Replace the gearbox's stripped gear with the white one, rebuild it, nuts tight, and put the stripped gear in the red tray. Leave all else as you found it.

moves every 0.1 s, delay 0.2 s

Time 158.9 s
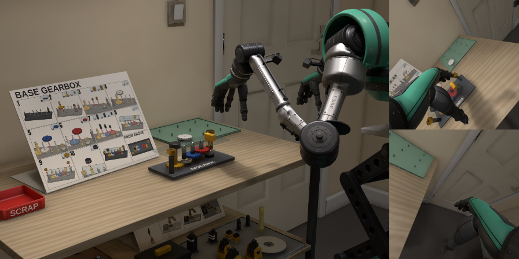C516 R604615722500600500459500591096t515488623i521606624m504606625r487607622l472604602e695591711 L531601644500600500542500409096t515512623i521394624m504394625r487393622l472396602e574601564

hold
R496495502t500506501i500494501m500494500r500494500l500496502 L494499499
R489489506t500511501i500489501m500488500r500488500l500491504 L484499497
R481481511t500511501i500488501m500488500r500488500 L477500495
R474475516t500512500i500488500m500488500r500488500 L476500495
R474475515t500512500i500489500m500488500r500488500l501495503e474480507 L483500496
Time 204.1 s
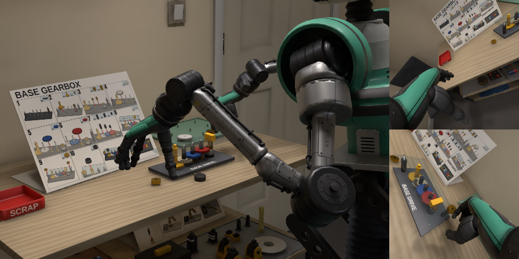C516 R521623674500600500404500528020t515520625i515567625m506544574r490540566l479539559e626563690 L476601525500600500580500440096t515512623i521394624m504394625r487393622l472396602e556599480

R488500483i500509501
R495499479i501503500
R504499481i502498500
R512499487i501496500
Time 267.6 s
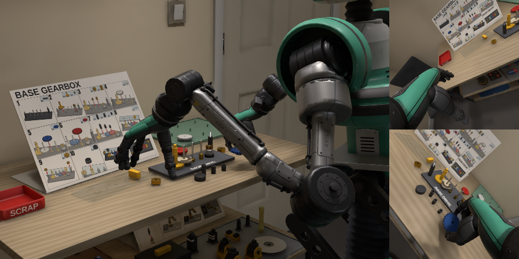C516 R533632640500600500412500547028t515516624i514575625m507544563r490542556l478541551e614566688 L475601525500600500580500440096t515512623i521394624m504394625r487393622l472396602e556599480

hold
R500500500
hold
hold
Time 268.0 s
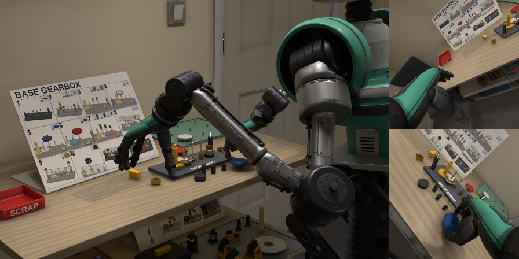C516 R533637640500600500412500547029t513517624i515576626m507545563r490542556l478541551e614568687 L475601525500600500580500440096t515512623i521394624m504394625r487393622l472396602e556599480

R500503500
R500506501
R500508501
R500507501500501500500t502513498i502486498e498500500
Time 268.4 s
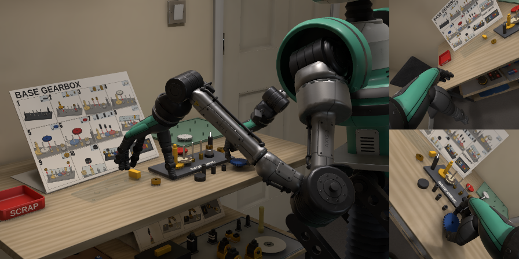C516 R533638640500600500412500547029t513517624i515576626m507545563r490543556l478541551e614569687 L475601525500600500580500440096t515512623i521394624m504394625r487393622l472396602e556599480

R500504500t501505500i501495500
Rt500499500i500501500
Rt500499500
Rt500498500i499502500
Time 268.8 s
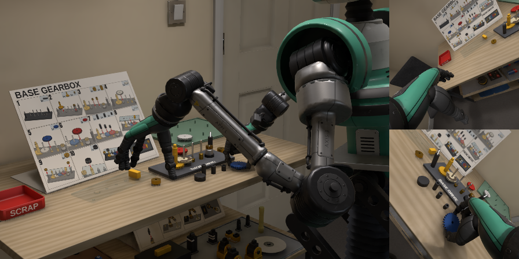C516 R533640641500600500412500548031t513515624i515577626m507545563r490543556l478541551e614569687 L475601525500600500580500440096t515512623i521394624m504394625r487393622l472396602e556599480

Rt500498500i500502500
Rt500495500i500506500m500499502r500499501l500499501
Rt501493500i500508500m500499505r500499504l500499504
Rm500498507l500499503
Rt502497500m500499507r500499507l501499506
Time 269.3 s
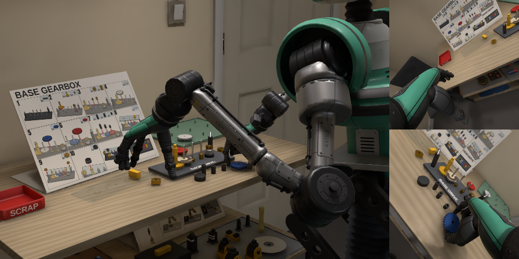C516 R533640641500600500412500548040t514509624i515584626m507544566r490541559l478540553e614569687 L475601525500600500580500440096t515512623i521394624m504394625r487393622l472396602e556599480

R500498500m500500506
R500488500r500499505l501499504
R500475500r500500502
R499461501m500500501l500500501
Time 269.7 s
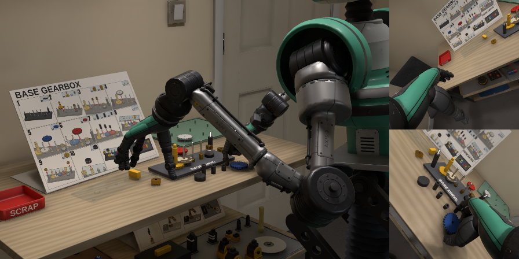C516 R533639641500600500412500548043t515507624i515586626m507543573r490540564l479539558e614568687 L475601525500600500580500440096t515512623i521394624m504394625r487393622l472396602e556599480

R497452501r500500501e500478506
R486452501500498500500e492477503
R472460501500496500500e482481499
R457475501500495500500e472488494
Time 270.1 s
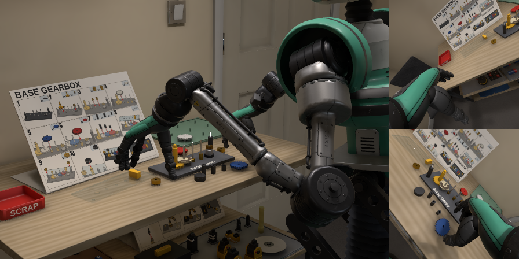C516 R531621641500600500412500548043t515507624i515586626m507543574r490540566l479539559e613561689 L475601525500600500580500440096t515512623i521394624m504394625r487393622l472396602e556599480

R448489501500494500500e466495489
R444496501500493500500e465498486
R444499502500493500500e466499484
R447501502500493501500e467501482
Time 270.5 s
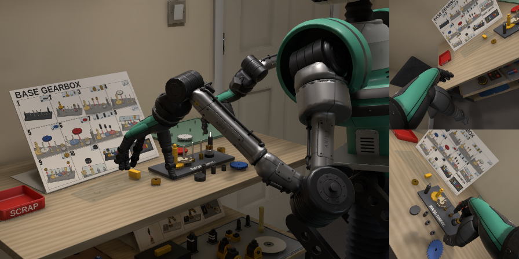C516 R511615642501600500408501540043t515507624i515586626m507543574r490540566l479539559e601557685 L475601525500600500580500440096t515512623i521394624m504394625r487393622l472396602e556599480

R452505501500494501500e471503482
R468514501500496501500
R486521501
R497516501
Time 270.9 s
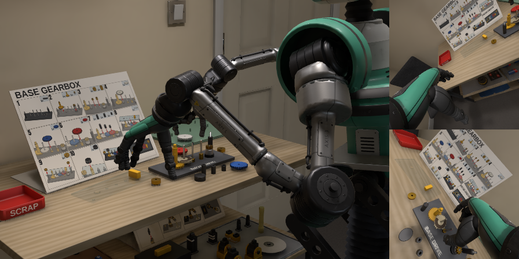C516 R493617642501600499405501532043t515507624i515586626m507543574r490540566l479539559e589558678 L475601525500600500580500440096t515512623i521394624m504394625r487393622l472396602e556599480

hold
hold
hold
hold
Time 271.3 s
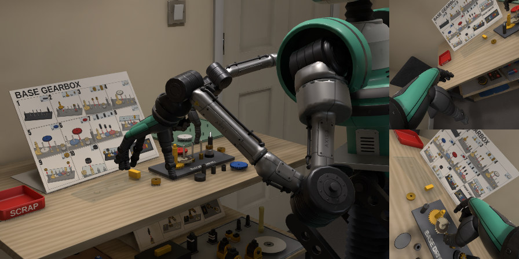C516 R492621643500600500405500532043t515507624i515586626m507543574r490540566l479539559e588561678 L475601525500600500580500440096t515512623i521394624m504394625r487393622l472396602e556599480

R500502500
R500511499
R500521498500500501500
R500526498
R499525499
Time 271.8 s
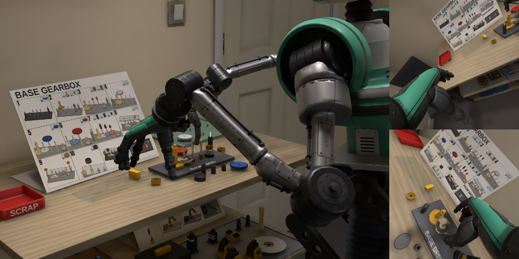C516 R492624642500600500405500532043t515507624i515586626m507543574r490540566l479539559e588563677 L475601525500600500580500440096t515512623i521394624m504394625r487393622l472396602e556599480

R500523500e498508496
R500520500
R501513499
hold
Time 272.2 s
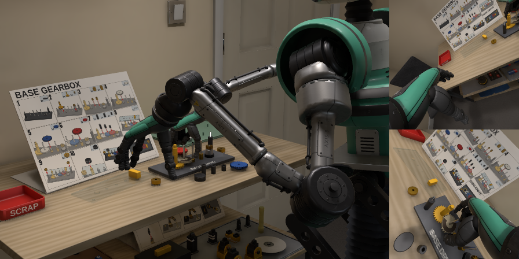C516 R492634642500600500405500532043t515507624i515586626m507543574r490540566l479539559e588567676 L475601525500600500580500440096t515512623i521394624m504394625r487393622l472396602e556599480

Rm499500501
Rt500502500
Rt500504500i500498500
hold
Rt500504500i500497500m501500500
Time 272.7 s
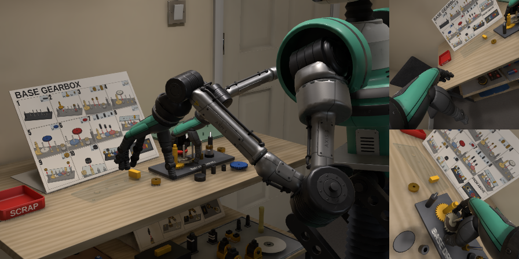C516 R492636642499600500405500532040t515510624i515585626m506544574r490540566l479539559e588568675 L475601525500600500580500440096t515512623i521394624m504394625r487393622l472396602e556599480

Rt500504500i500497500
Ri500497500
Rt500503500i500497500
Rt500503500i500496500
Rt500503500i500495500
Rt500504500i500495500
Rt500501500i500498500
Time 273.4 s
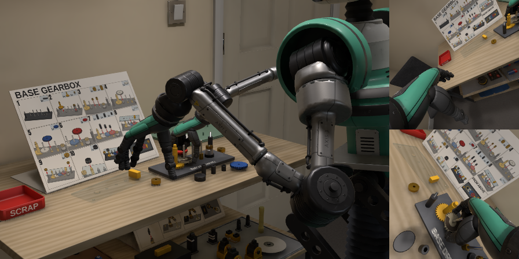C516 R492636642499600500405500532031t515515625i515579626m506544574r490540566l479539559e588568675 L475601525500600500580500440096t515512623i521394624m504394625r487393622l472396602e556599480

Rt501507499i501493499m500500499r500500499l500500499
Rt501514498i502486498m500500497r500500497l501500497
Rt501518497i502483497
R500498500m500500497r500500497
R500489500t501519496i501482496m500500497r500500497l501500498
R500478499t501518497m500500497l500500498
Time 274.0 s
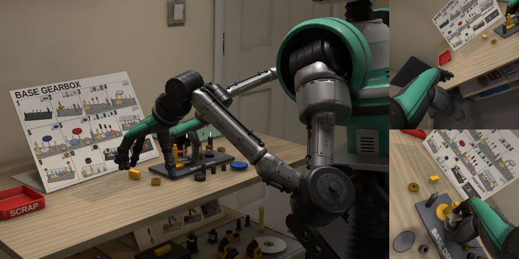C516 R492636642499600500405500532029t515517624i516577626m506544572r490540563l479539557e588568675 L475601525500600500580500440096t515512623i521394624m504394625r487393622l472396602e556599480

R500470499m500500497r500500497l500500498
R500469500m500500497r500500497l500500498
R500469501e499484504
R500469498m500500497r500501497l500501498e498483503
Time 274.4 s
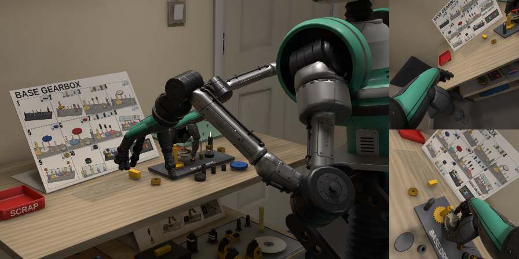C516 R492627642499600500405499532029t515517624i515576625m506544569r490540560l479539554e588563677 L475601525500600500580500440096t515512623i521394624m504394625r487393622l472396602e556599480

R501473483500502500500e491487496
R501479466500505500500m500500497e482492488
R500488451501507499500m500500497r500501499l500501499
R500496445500508499500
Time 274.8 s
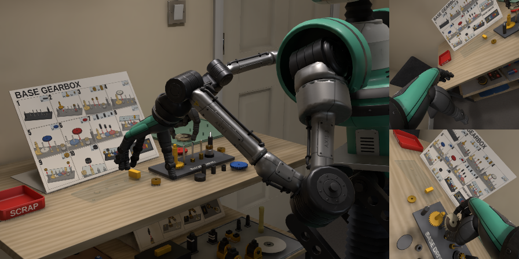C516 R492616638499600500406499534029t515517624i515576625m506544565r490541557l479540552e585558676 L475601525500600500580500440096t515512623i521394624m504394625r487393622l472396602e556599480

R500503444500509500500
R501510450500509500500m500501499r499501499l500501499
R501521463e481510472
R500531478500502500500e490512481
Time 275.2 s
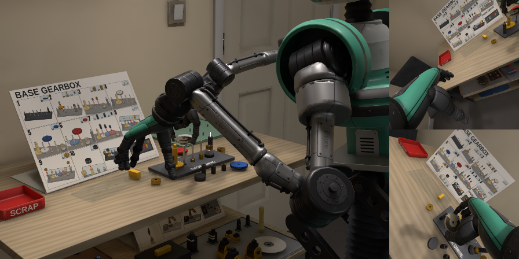C516 R491615616499600500411499545029t515517624i515576625m506544563r490542557l478541551e573561664 L475601525500600500580500440096t515512623i521394624m504394625r487393622l472396602e555600480

R500537491
R500538497
R500535500
R500529500
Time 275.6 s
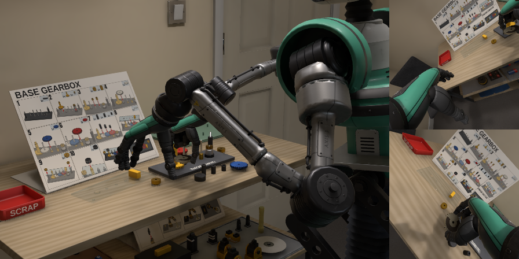C516 R491628608500600500412500548029t515517624i515576625m506545562r490542556l478542551e571567658 L475601525500600500580500440096t515512623i521394624m504394625r487393622l472396602e556600480

R501517500
hold
hold
hold
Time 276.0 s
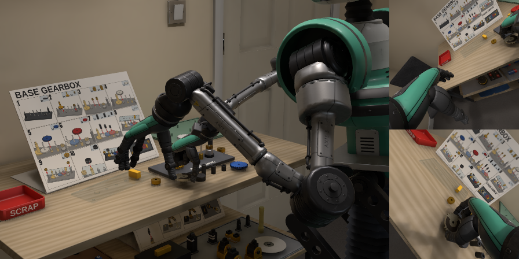C516 R491638608500600500412500548029t515517624i515576625m506545562r490542556l478542551e571571656 L475601525500600500580500440096t515512623i521394624m504394625r487393622l472396602e556600480

R499505500499500499500
R499509500498500499500t501514498i502487498r500501500
R500507499498500499500t500505500i500496500r500501500
R500502500t500499500i500501500r500499500
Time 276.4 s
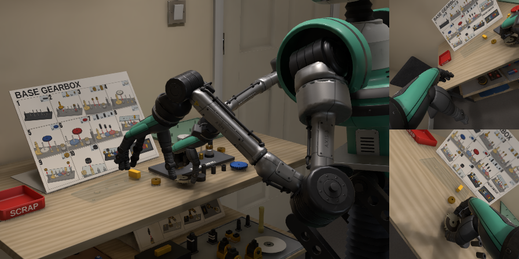C516 R491640607501600498412501548029t515516624i515576625m506545562r490543556l478542551e572572656 L475601525500600500580500440096t515512623i521394624m504394625r487393622l472396602e556600480

Rt500499500i500501500r500499500
Rt500498500i500501500
Rt500498500i500502500
Rt500495500i500505500m500499502r500500501l500499501
Rt500493500i500507500m500499506r500498503
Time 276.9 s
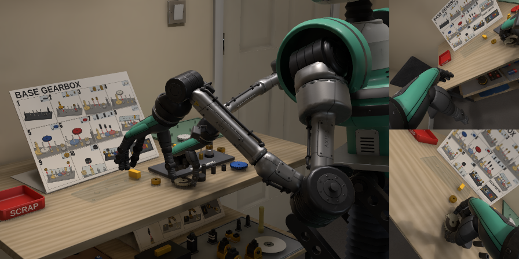C516 R491640607501600498412502548033t515514625i515579625m506545562r490542556l478542551e572572656 L475601525500600500580500440096t515512623i521394624m504394625r487393622l472396602e556600480

Rt500495500r500499506l501498505
Rm500500506r500499504l501499504
R500498500m500500506r500500503l501499506e499496501
R500488500m500500505r500500502e498491503
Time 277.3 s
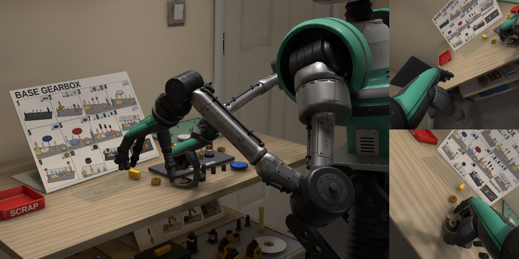C516 R491640607501600498412502548042t515508625i515585625m506544568r490540560l478540554e572572656 L475601525500600500580500440096t515512623i521394624m504394625r487393622l472396602e556600480

R500474500m500500504r500500502l500499504e498487506
R500459502r500500502l500500502e499482508
R500451505r500500502e500478511
R500454518r500500502e506477517
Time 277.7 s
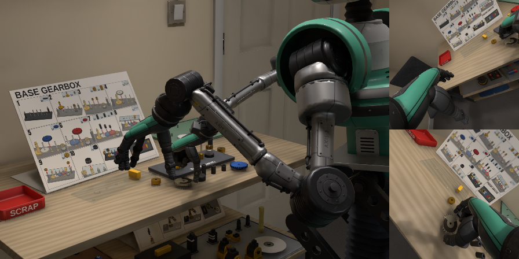C516 R491633607501600498412502548042t515508625i515586625m506544574r490540563l478539559e571567658 L475601525501600500580500440096t515512623i521394624m504394625r487393622l472396602e556600480

R501465534r500500502
R500479549500499500500
R500493556
R500499558500499500500
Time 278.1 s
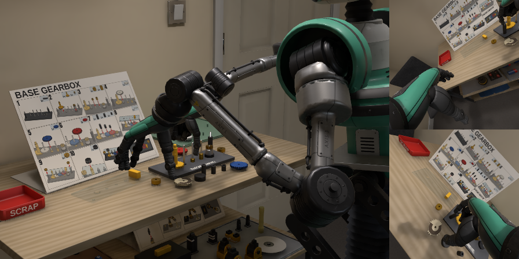C516 R491616617500600498412501548042t515508625i515586625m506544574r490540566l478539559e576560667 L475601525500600500580500440096t515512623i521394624m504394625r487393622l472396602e556599480

R500500557501499500500e525494524
R501500557501499500500e524493522
R500499558e523495519
R500500558500499500500e522498516
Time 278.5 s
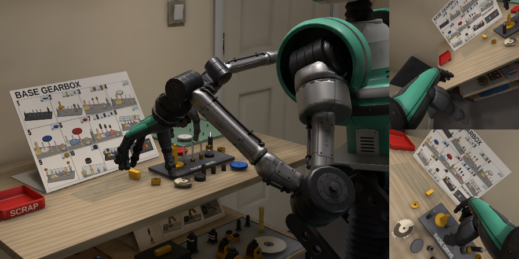C516 R491615641500600499411501546042t515508625i515586625m506544574r490540566l478539559e586558677 L475601525500600500580500440096t515512623i521394624m504394625r487393622l472396602e556600480

R500499558e521497513
R501499558e518498511
R501499557501499501500e516498509
R500500557
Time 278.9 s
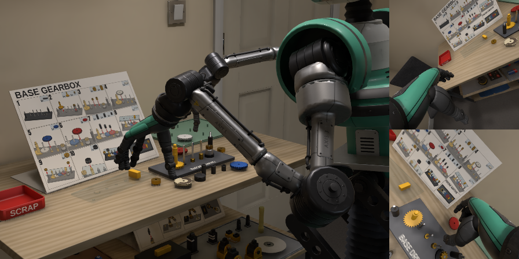C516 R492615665501600499411501545042t515508625i515586625m506544574r490540566l478539559e595557683 L475601525500600500580500440096t515512623i521394624m504394625r487393622l472396602e556599480

R500499557
R500500558500499500500
R500501556
R500509551
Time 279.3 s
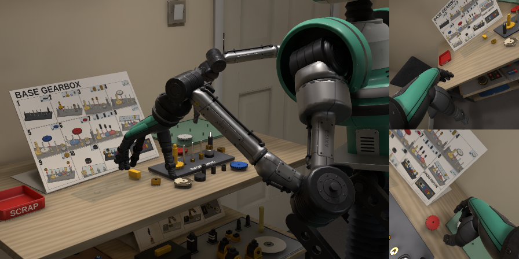C516 R492615688500600499410500544042t515508625i515586625m506544574r490540566l478539559e599557685 L475601525500600500580500440096t515512623i521394624m504394625r487393622l472396602e556599480

R501519542
R500528526501499501500
R500534513e493512495
R500535503
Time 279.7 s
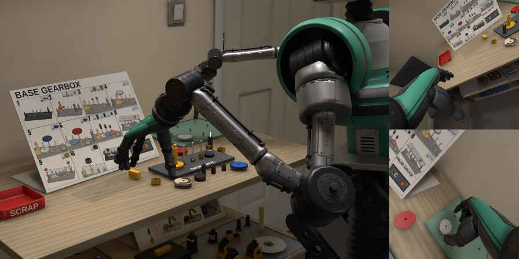C516 R493620708500600499410501543042t515508625i515586625m506544574r490540566l478539559e597561683 L475601525500600500580500440096t515512623i521394624m504394625r487393622l472396602e556599480

R500529500
R500517499
R500506500
R500500500
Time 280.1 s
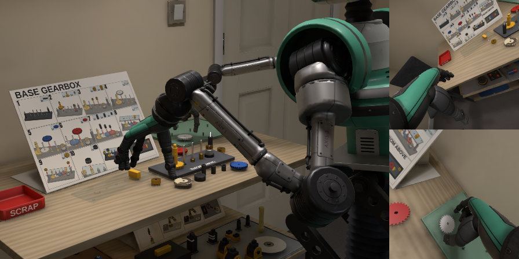C516 R493633710500600500409500542042t515508625i515586625m506544574r490540566l478539559e595565681 L475601525500600500580500440096t515512623i521394624m504394625r487393622l472396602e556600480

hold
R500501500
R499508500500501499500
R499515500
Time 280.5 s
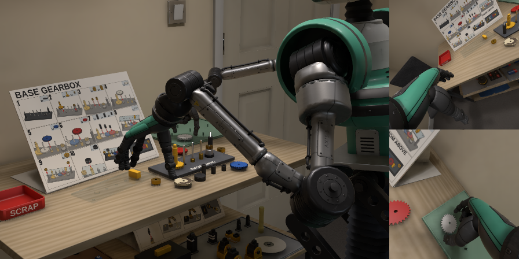C516 R493634710500600500409500542042t515508625i515586625m506544574r490540566l478539559e595566681 L475601525500600500580500440096t515512623i521394624m504394625r487393622l472396602e556600480

R500512500
R500505500
hold
Rt500502500i500498500
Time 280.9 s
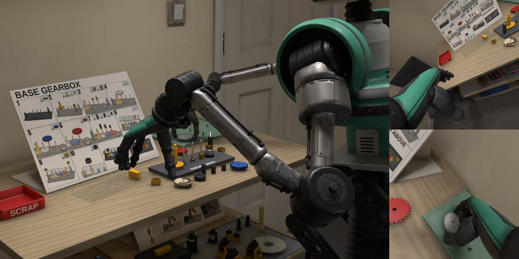C516 R493638710501600500410501543042t515508625i515586625m506544574r490540566l478539559e593567679 L475601525500600500580500440096t515512623i521394624m504394625r487393622l472396602e556600480

Rt500504500i500496500
Ri500495500
Rt500504500i500495500
Rt500503500i500495500
Rt500503500i500495500
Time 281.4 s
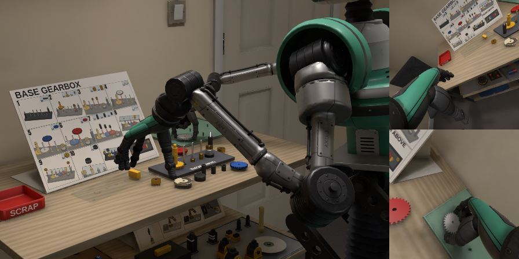C516 R493638710500600500410500543035t515512625i515580625m506544574r490540566l478539559e593568679 L475601525500600500580500440096t515512623i521394624m504394625r487393622l472396602e556600480

Rt500503500i500495500
Rt500504500i500499500
Rt500504500
Rt500500499i500499500
Rt500505499i501492499m500500499r500500499
Rt501512498i502485497m500500497r500500497l501500497
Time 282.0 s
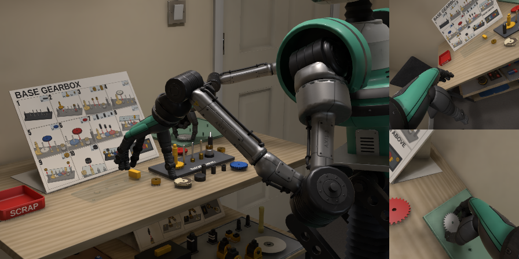C516 R493638710500600500410500543031t515516625i515578626m506544574r490540566l478539559e593568679 L475601525500600500580500440096t515512623i521394624m504394625r487393622l472396602e556600480

R500498500t501517497i502481496
R500488500m500500497r500500497
R501478497t501517497m500500497r500500497l501500498
R500474482m500500497l500500498
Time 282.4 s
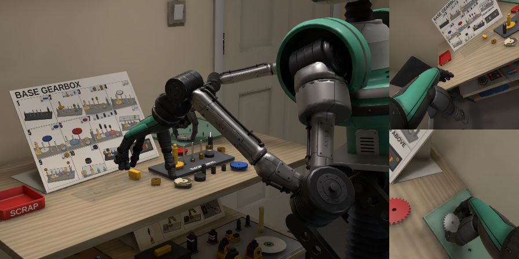C516 R492637710500600500410500543028t515516624i515575625m506544571r490540563l479540557e594567680 L475601525500600500580500440096t515512623i521394624m504394625r487393622l472396602e556600480

R500477464500499500500m500500497r500500497l500500498
R500481451m500500497r500500497l500500498e508488507
R500484446e504489504
R499484443m500500497r500501498l500501498
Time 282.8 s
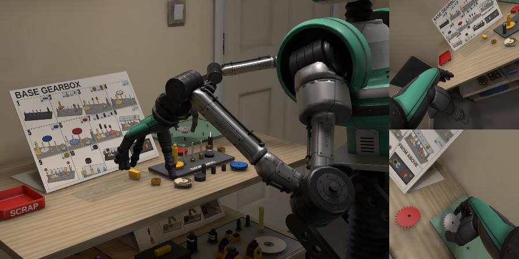C516 R492626695500600500409500542028t515517624i515575625m506544567r490540559l479540554e598562683 L475601525500600500580500440096t515512623i521394624m504394625r487393622l472396602e556600480

R500484443500499499500
R500484444
R500485444499499500500m500501498r500501498l500501498
R499485443499499500500e486494493
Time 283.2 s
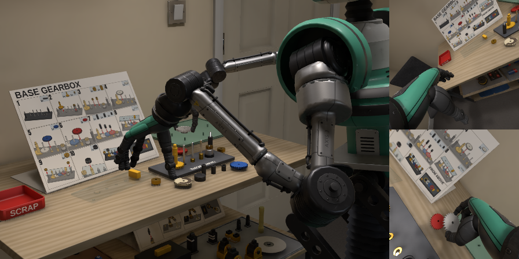C516 R492620672500600501409500542028t515517624i515575625m506544564r490541558l478541552e596560683 L475601525500600500580500440096t515512623i521394624m504394625r487393622l472396602e556599480

R499485444e483493491
R499486444500499499500r499502499e481495489
R500491449e481498488
R500504466500499500500
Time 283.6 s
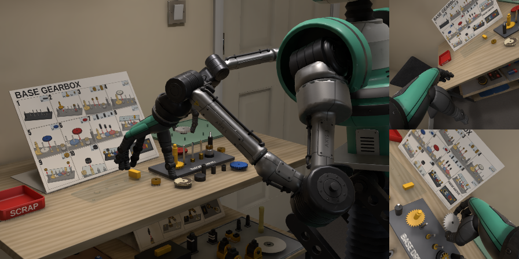C516 R491615648500600500409500541029t515517624i515575625m506545563r490542556l478541551e590558679 L475601525500600500580500440096t515512623i521394624m504394625r487393622l472396602e556599480

R500516484
R501516496
hold
hold
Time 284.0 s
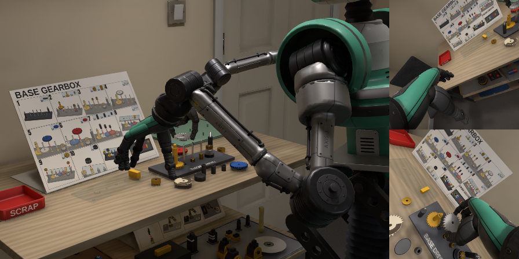C516 R491619642500600500408500540029t515517624i515575625m506545563r490543556l478541551e586560676 L475601525500600500580500440096t515512623i521394624m504394625r487393622l472396602e556600480

hold
R500500500
R500502501
R501504501
R501505501
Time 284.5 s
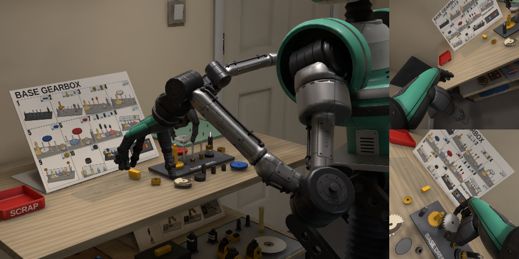C516 R491619642500600500408500540029t515517624i515575625m506545563r490543556l478541551e586561677 L475601525500600500580500440096t515512623i521394624m504394625r487393622l472396602e556600480

R500505500
R500506500
R500506499
R500499500
